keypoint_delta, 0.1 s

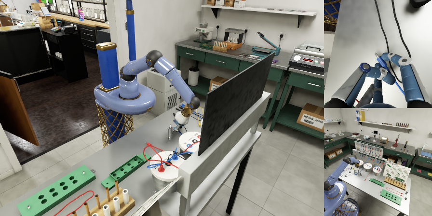R 99 775 1056, -34 89 31, 66 46 -59, 27, tips 0 28 102, 16 9 147, -16 9 146. Base. Camera 794, 1 51 86, 100 -2 0

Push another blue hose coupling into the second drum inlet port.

R507500492498498503504503497t500500500i500501500m498501500 B500500500
